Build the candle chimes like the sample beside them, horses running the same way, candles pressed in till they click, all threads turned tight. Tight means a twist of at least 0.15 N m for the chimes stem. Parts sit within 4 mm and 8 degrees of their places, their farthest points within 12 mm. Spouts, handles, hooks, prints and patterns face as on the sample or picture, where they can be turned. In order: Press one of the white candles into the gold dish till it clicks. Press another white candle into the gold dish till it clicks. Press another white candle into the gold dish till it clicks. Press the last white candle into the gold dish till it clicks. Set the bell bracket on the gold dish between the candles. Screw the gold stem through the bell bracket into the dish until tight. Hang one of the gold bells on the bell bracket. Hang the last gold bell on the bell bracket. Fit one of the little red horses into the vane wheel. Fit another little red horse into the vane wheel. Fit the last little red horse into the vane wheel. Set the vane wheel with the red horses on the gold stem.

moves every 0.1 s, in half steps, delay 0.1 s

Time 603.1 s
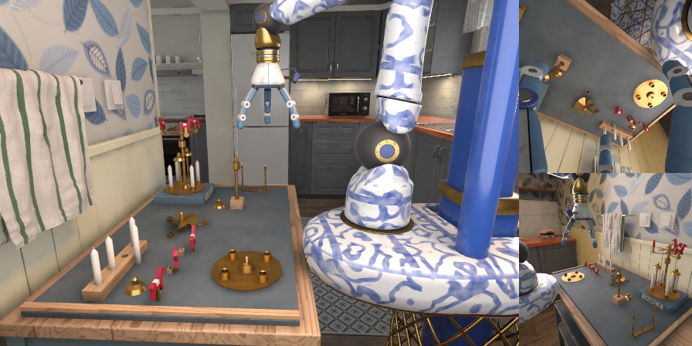C515 R505519458501600500500500400142t500418647i571541647m429541647e574445417

hold
R492504493500502500500t500506500i495497500m505497500
R479512484500504500500t500512500i490494500m510494500
R456526468500506500500t500511500i490494500m510494500
R434538450500510500500t500509499i491495499m509495499
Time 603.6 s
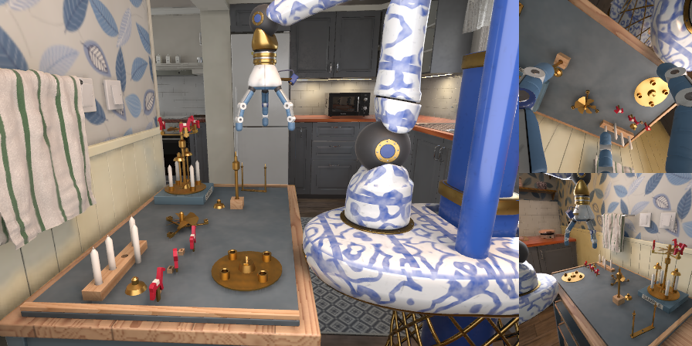C515 R502521456501600500498500400130t500427647i563536647m437536647e573445417

R418548437500514500500t500506500i491495500m509495500
R410552432501514502500t500505500i490495500m510495500
R407554431499514503500t500506500i490494500m510494500
R406554429499516503500t500507500i490494500m510494500
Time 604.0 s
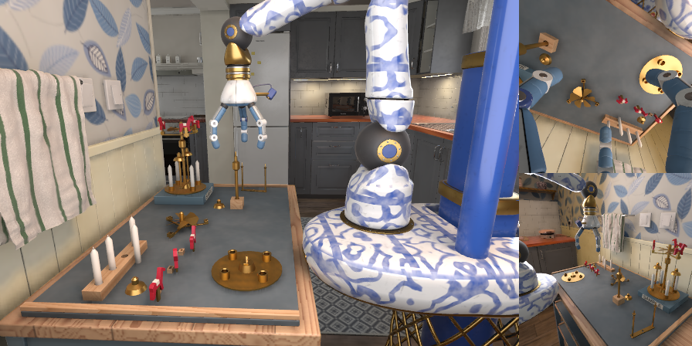C515 R485531443502600500488501401108t500435647i552530647m448530647e560445418

R405556427499516503500t500508500i490494500m510494500
R408554428499516503500t500508500i490494500m510494500
R407554431499516503500t500508500i490494500m510494500
R405554427499516503500t500508500i490494500m510494500
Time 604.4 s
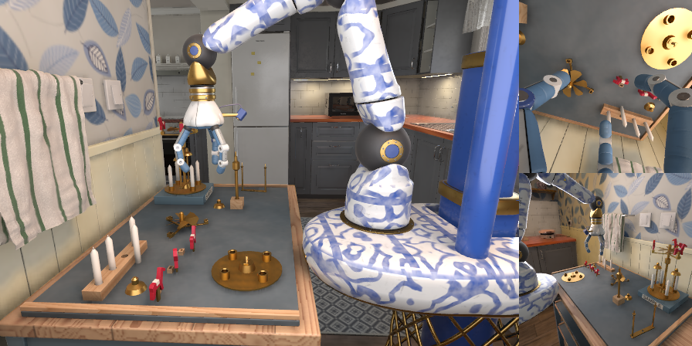C515 R465543428502600500477501403083t500445647i540523647m460523647e541448417

R405554427499514503500t500509500i489494500m511494500
R406554429499514503500t500510500i489494500m511494500
R408552433499514503500t500512500i494496500m506496500
R412550435499514503500t500512500i495497500m505497500
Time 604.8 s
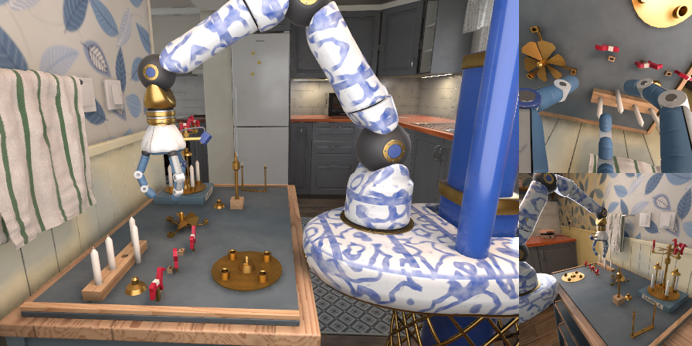C515 R446555413502600500466501406057t500456647i528516647m472516647e522457412

R430540446499512503500t500512500i497498500m503498500
R450530462499508503500t500501499i497498499m503498499
R472516479499504503500t500509497i486492495m514492495
R489504493499502503500t500503500i499500500m501500500
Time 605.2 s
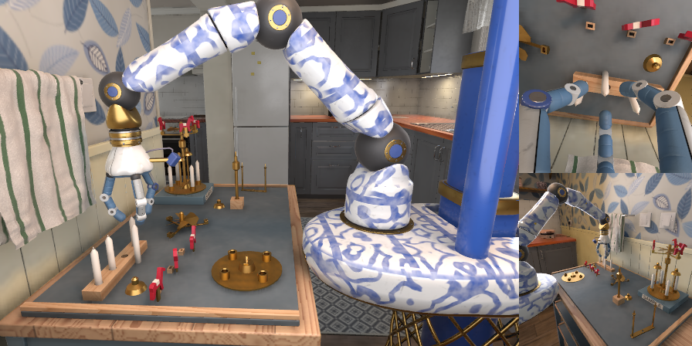C515 R433563402501600501460501409044t500466646i524514646m476514646e508468407

Ri502501501
Ri504503502m496503502
R499500503t500502501i503502501m497502501
Rt500502500
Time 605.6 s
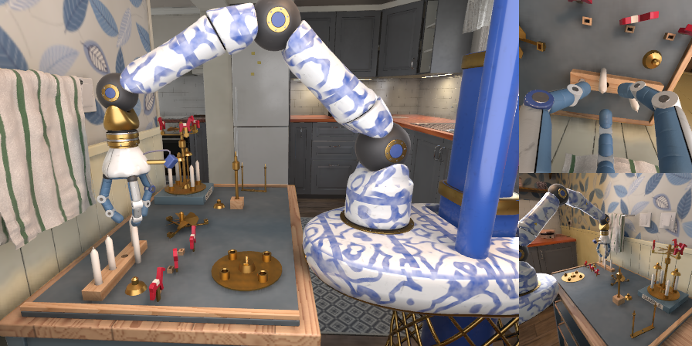C515 R432563402500600500459500409039t500470647i522513646m478513646e507469406

hold
Rm499500500
R499498503
hold
hold
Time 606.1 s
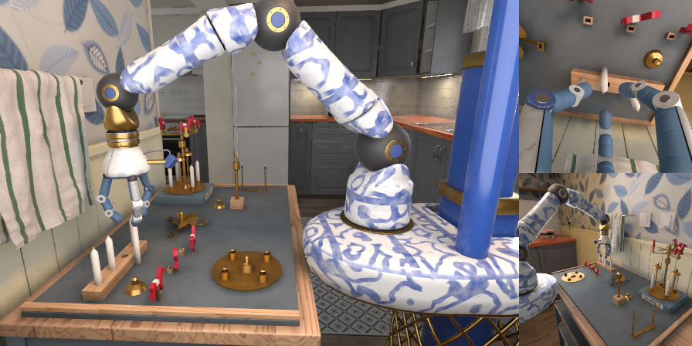C515 R432563403500600500459500409039t500472647i524514647m476514647e507469406

hold
R499512503t500503500i497498500m503498500
R499526505t500505500i496497500m505497500
R499538505t500505500i495497500
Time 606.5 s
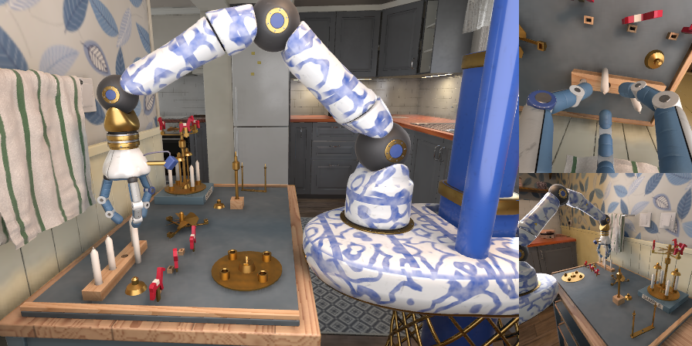C515 R432565403500600500459500409037t500474647i523513647m477513647e506469407

R499542503t500505500i495497500m505497500
R501538502t500505500i495497500m505497500
R501530502t500505500i495497500m505497500
R500516500t500505500i495497500m505497500
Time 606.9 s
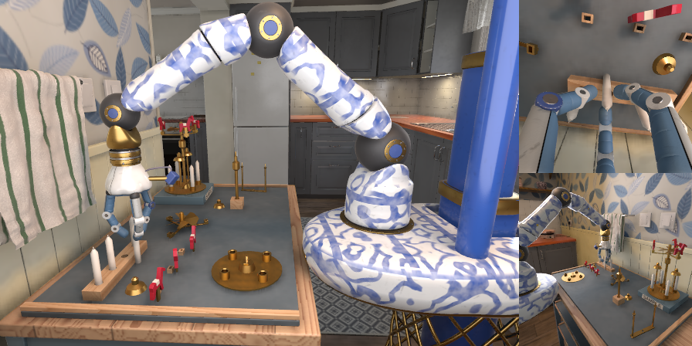C515 R431573404501600500459500409023t500480647i517510647m483510647e504472407

Rt500505500i495497500m505497500
Rt500505500i495497500m505497500
Rt500505500i495497500m505497500
Rt500505500i495497500m505497500
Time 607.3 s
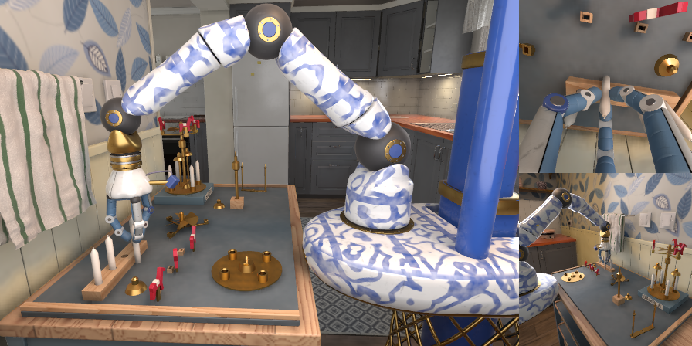C515 R431574404500600500459500409011t500486647i512507647m488507647e503473407

R500496500t500503498i495497497m504498497
R500480500t500507496i489494493m510494493
R503458501t500512493i484491489m516491489
R516430500t500513493i483491489m517491489
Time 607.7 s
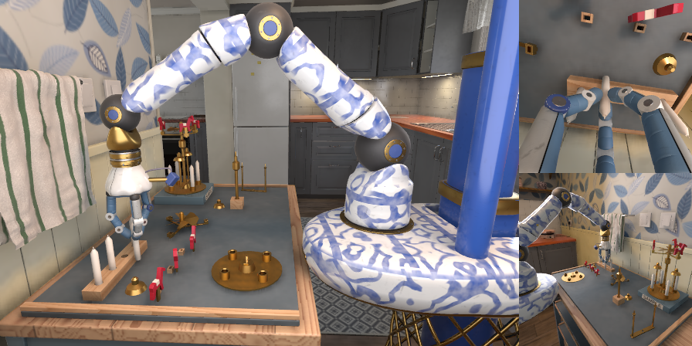C515 R431572404500600500459500409008t500488646i510506647m490506646e504472407

R534414499m516491490e551452496
R568422498t500512494i484491490
R602442497
R625466497
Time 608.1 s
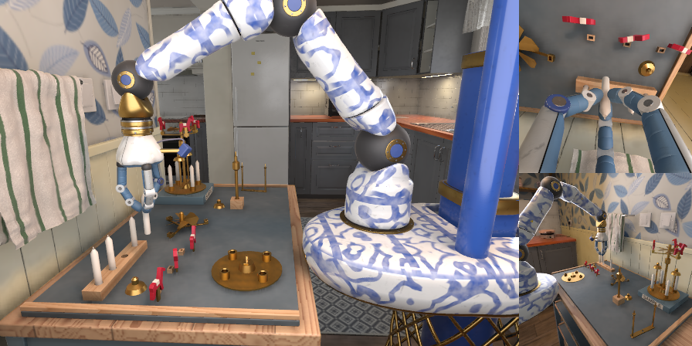C515 R442556403500600500459500409007t500488646i510506647m490505646e514463407

R636488496
R635506494499500498500
R636516496
R633524495
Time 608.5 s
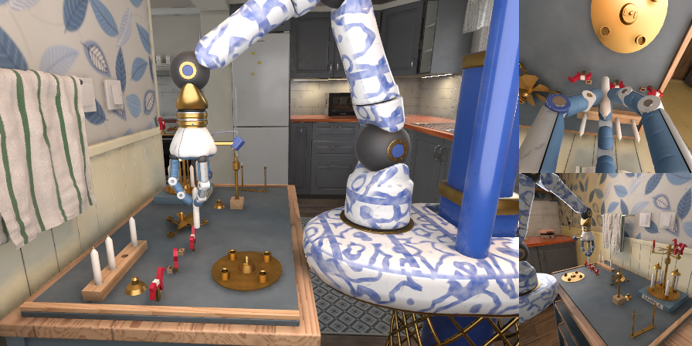C515 R469554402499600500459499409007t500488646i510506647m490505646e537450409

R633532495
R622540495
R606544497
R570538497
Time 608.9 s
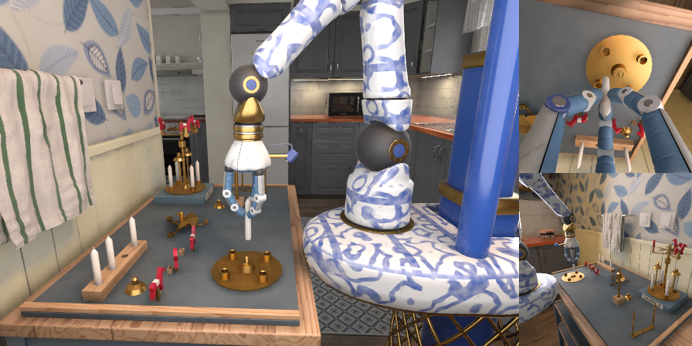C515 R496561401499600500459499409007t500488646i510506647m490505646e556445413

R538532499i485490489
R513518499
hold
R500500500
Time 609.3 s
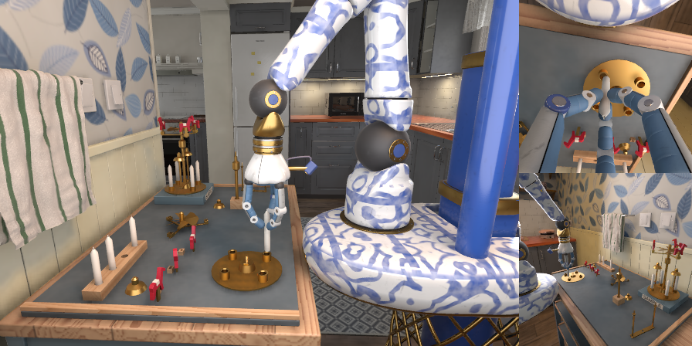C515 R503566401500600500459500409007t500488646i510506646m490505646e559445414

R500500500
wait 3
R501500497
hold
hold
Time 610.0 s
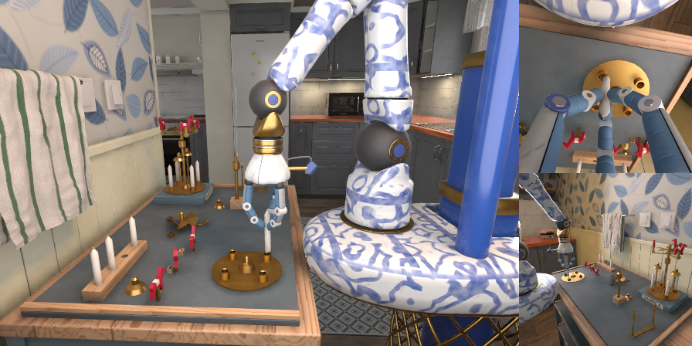C515 R503567401500600500459500409007t500488646i510506646m490505646e558445414

hold
R499500503503500501500
R500502504504500502500
R500504504504500502500
R499504503504500502500
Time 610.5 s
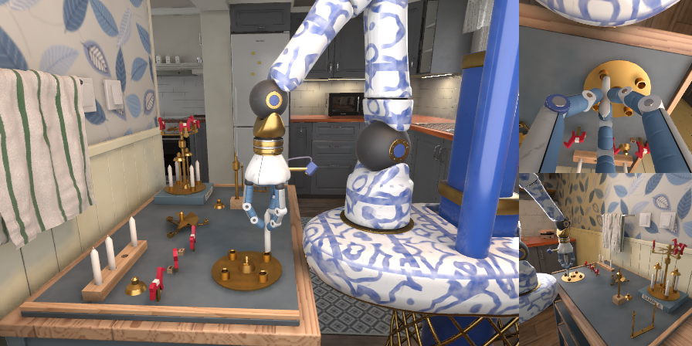C515 R503567401499600501459501409007t500488646i510506646m490505646e559445414

R499508503504500502500
R501514502
R500518500
R500516500
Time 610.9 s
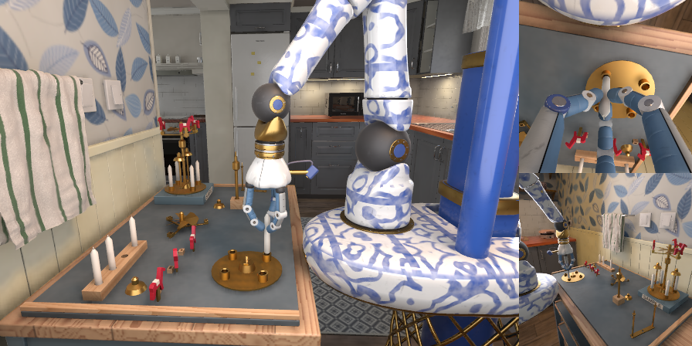C515 R503569402498600504459502409007t500488646i510506646m490505646e557445413

R500510500
hold
hold
hold
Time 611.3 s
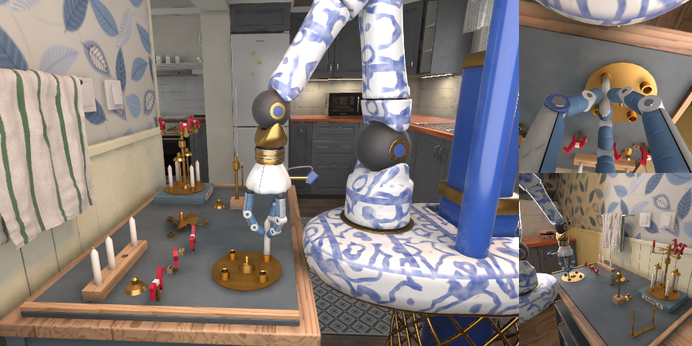C515 R503571402498600504459502409007t500488646i510506646m490505646e555445412

R500506500
R500512500t500512493i485490490
R500516500
R500516500
R500520500
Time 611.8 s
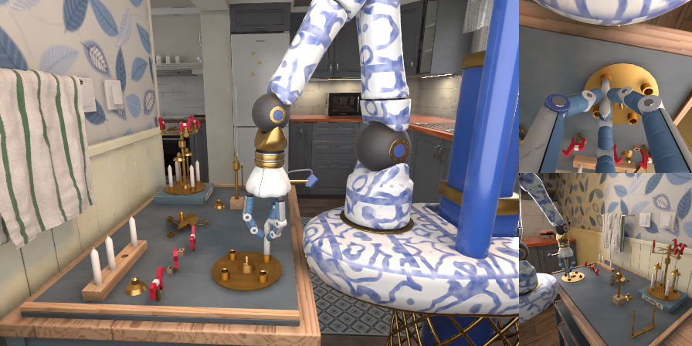C515 R503573402497600504459502409007t500488646i510505646m490505646e553446412

R500526500
hold
hold
R500514500
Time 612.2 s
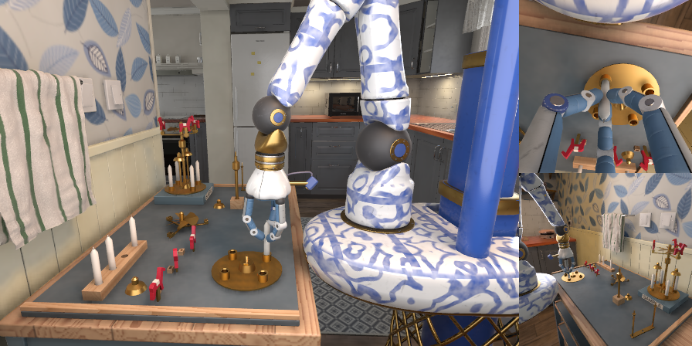C515 R503574402497600504459502409006t500488645i509505645m491505645e552446411

R503504501
R503498501
R503494501
hold
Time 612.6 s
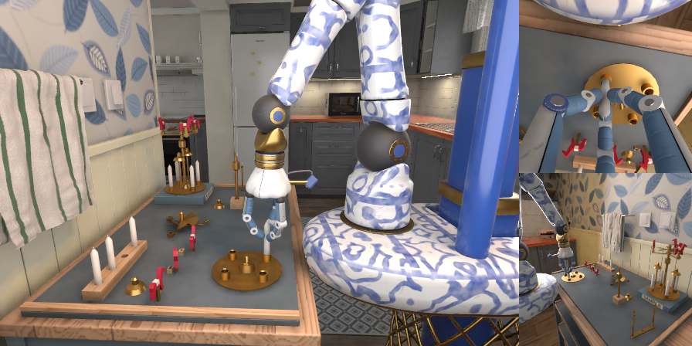C515 R503573402497600504459502409007t500488645i510505645m490505646e553446412

R500496500
hold
Rt500512494i484491490m516491490
Rt500509496i487493493m512493493
Rt500503499i496498498m504498498
Rt500499500i501500500m499500500
Ri501501500m499501500
R500496500t500498499i501501499m499501499
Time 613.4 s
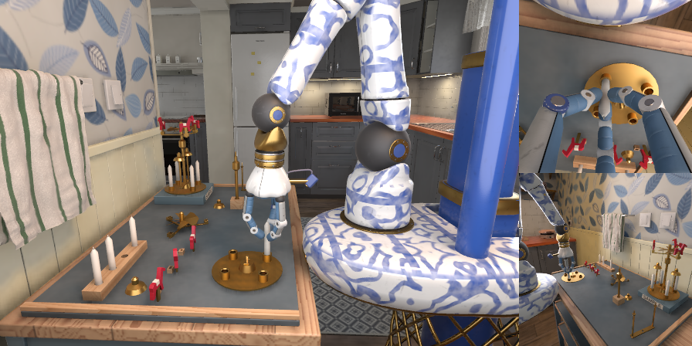C515 R503573402498600504459502409010t500486646i511506646m489506646e553446412

R500480500t500498499i502501499m498501499
R500460500t500494500i506503500m494503500
R500440500t500489501i511506501m489506501
R495430499t500490501i510506501m490506501
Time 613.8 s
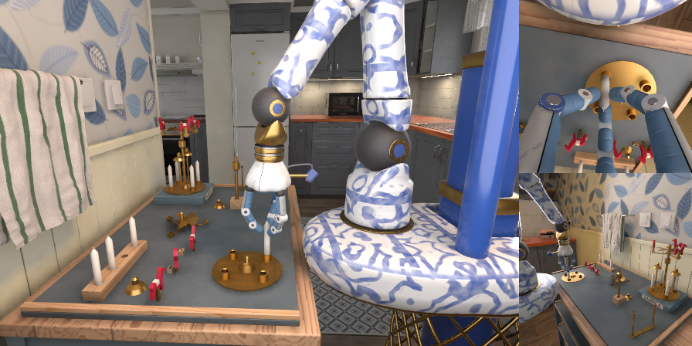C515 R503569402498600504459502409016t500483646i513507646m487507646e557445413

R469438495499494498500m493505500
R437452490499488498500t500497500
R401468485501482497500
R381480481501478497500i501501500
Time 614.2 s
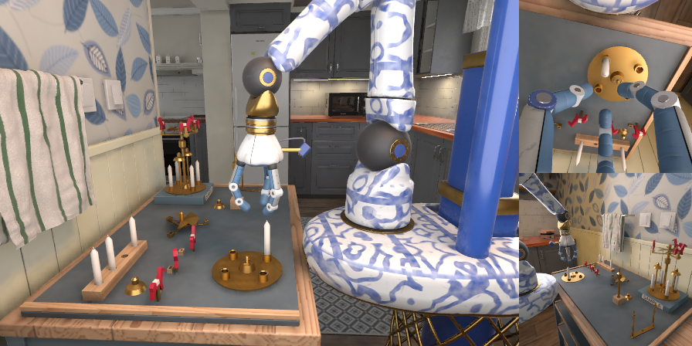C515 R497556400498600503463502407037t500473647i523513647m477513646e562445415

R371492480499476498500
R369502481498476501500
R369508481498474501500
R368512479498474501500
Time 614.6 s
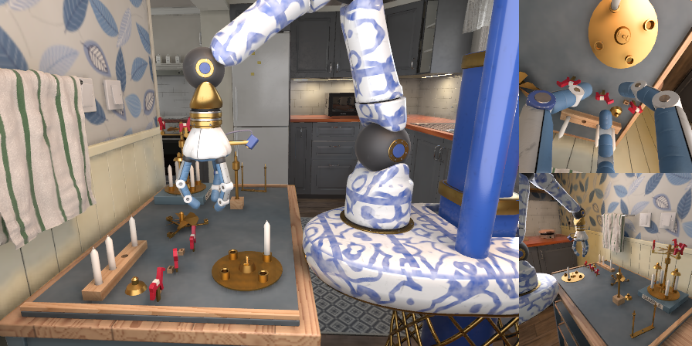C515 R471553396500600502479502402039t500473646i524514647m477514646e540449409

R368516479498476501500
R369522481498476501500e396568479
R374528482497476502500e401576481
R389532483498478504500e412578488
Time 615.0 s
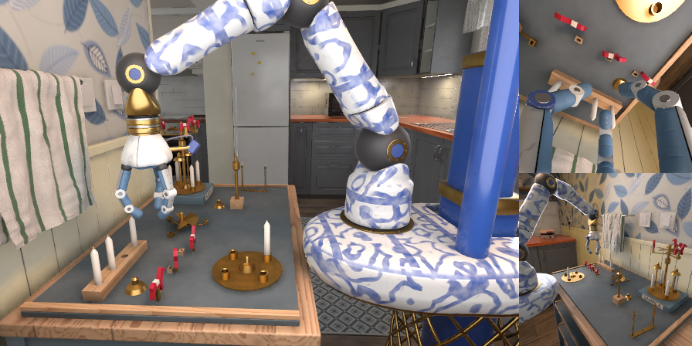C515 R443556392501600501497501400039t500473646i524514647m477514646e517461404

R420532488499484503500
R449528492499492503500
R476516495499496503500
R493506500
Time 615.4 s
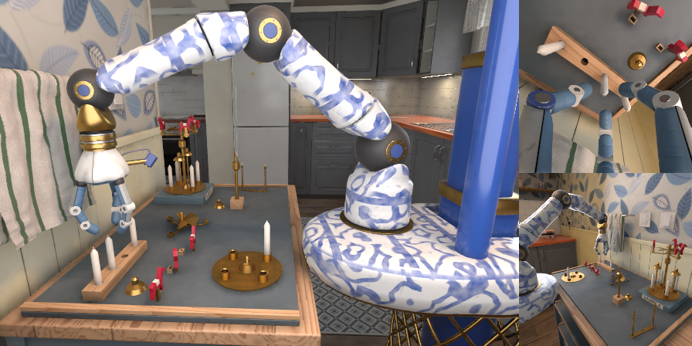C515 R426563389501600500509500400039t500472646i524514647m477514646e502475402

hold
hold
R500512500t500503500i497499500m502499500
R500524500t500505500i495497500m504498500
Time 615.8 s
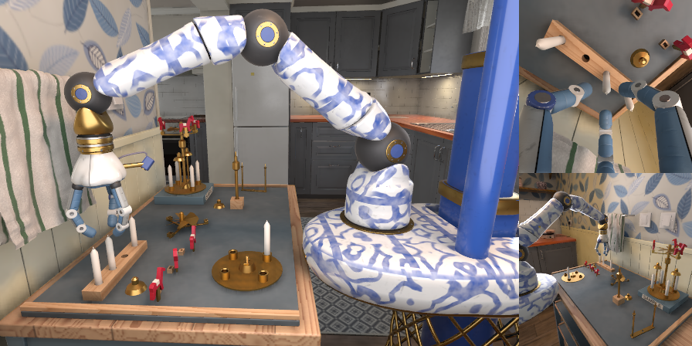C515 R425563389500600500510500400039t500472646i524514647m477514646e501476402

R500534500
R500536500t500505500i495497500m504498500
R500534500t500505500i495497500m504498500
R500528500t500505500i495497500m503498500
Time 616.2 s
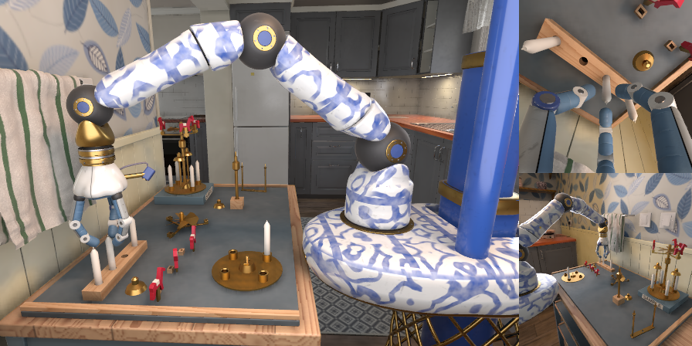C515 R424570389500600500510500400029t500478646i519511647m480512646e500478402

R500516500t500505500i495497500m504498500
Rt500505500i495497500m504498500
Rt500505500i495497500m504498500
Rt500505500i495497499m504497500
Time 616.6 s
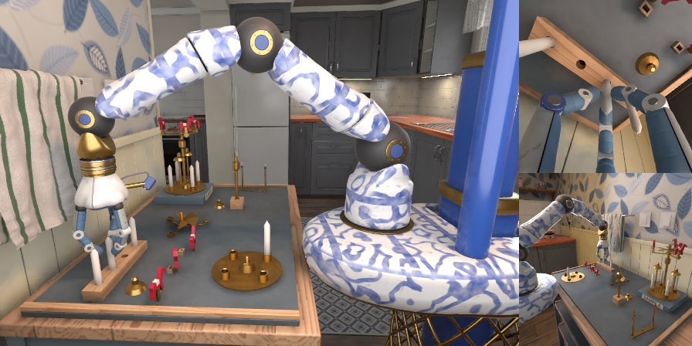C515 R424574389500600500510500400017t500484647i513508647m484509646e499479402

Rt500505500i495497499m504497500
R501496502t500505500i495497500m504497500
R501482502t500503498i495497498m504498498
R502464499t500507495i489494493m510494494
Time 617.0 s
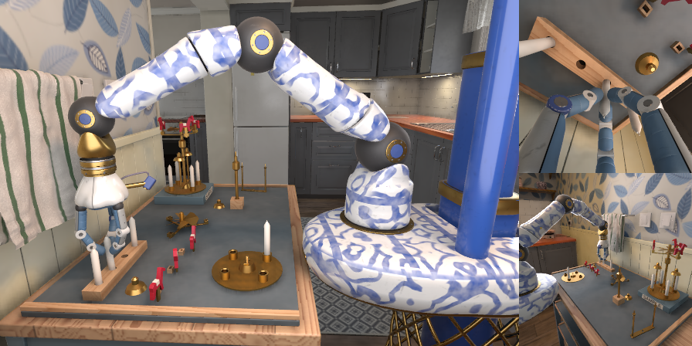C515 R425573389500600500510500400010t500488647i510506648m487508647e499479402

R506448499t500512492i484490488m516491489
R520440498
R551444496500498500500
R584450493500496500500i485492490
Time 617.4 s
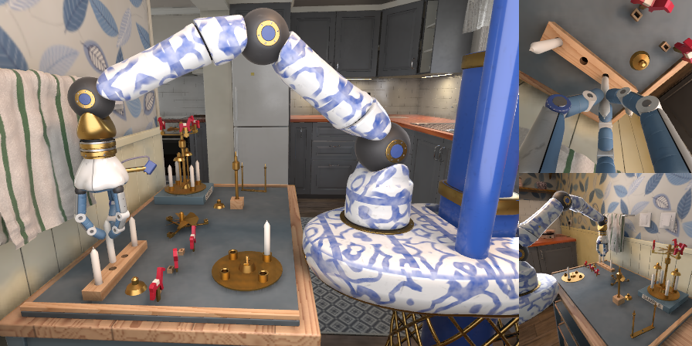C515 R426564389500600500510500400007t500489646i508505646m488507646e502474403

R608462491500496500500
R620474491499496498500
R624484491499496498500
R626490490501494497500
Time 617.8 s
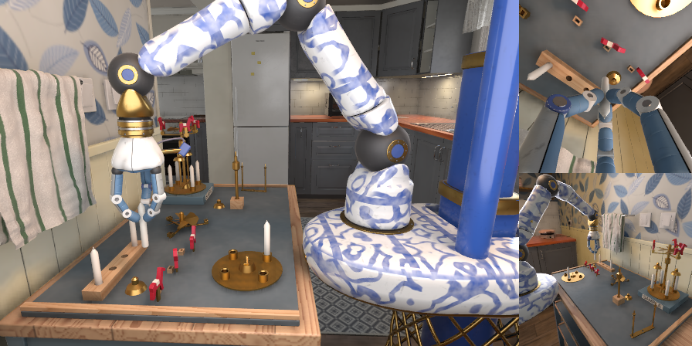C515 R447555387499600500512500401007t500489646i508505646m488507646e520459405

R627498489501494497500
R627504489501494497500
R627510492
R624518491501496497500
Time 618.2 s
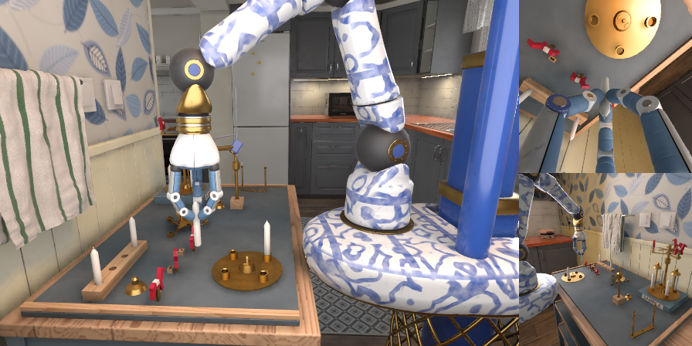C515 R474555385499600500516500401007t500489646i508505646m488507646e540449408

R612532491499496498500
R597542493499496498500
R563544496
R529538497501498497500
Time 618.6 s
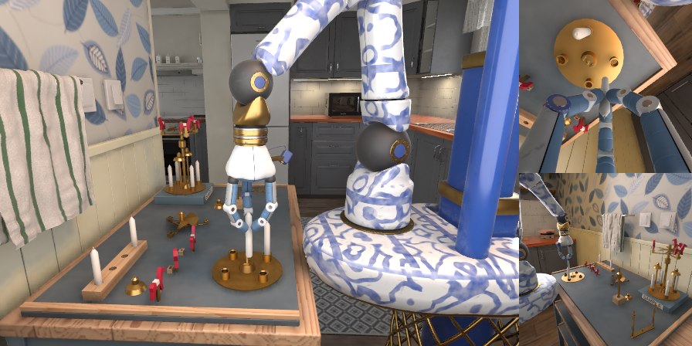C515 R497561384498600500519500402007t500489646i508505646m488507646e555446411

R508522498
hold
hold
R500500500
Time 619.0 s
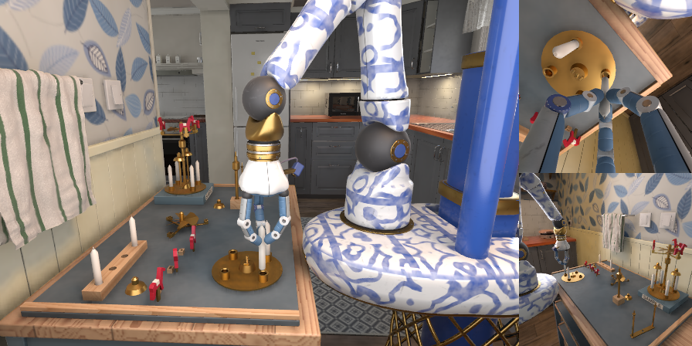C515 R501566383500600500520500402007t500489646i508505646m488507646e553446410

hold
R504502502498500501500i486491490
R506506503498500504500
R504514502
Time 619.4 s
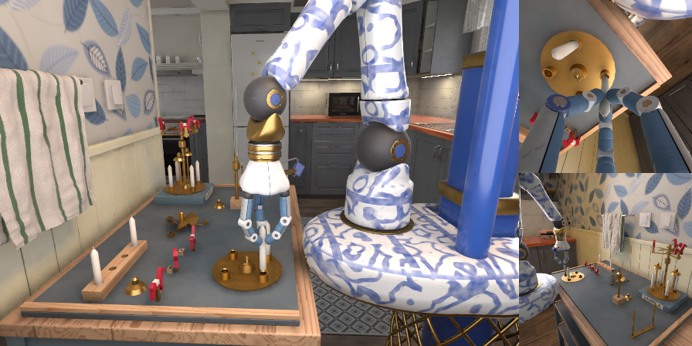C515 R501566383499600499520500402007t500489646i508505646m488507646e553446410

R503520501
R500524500
R500522500
R500520500
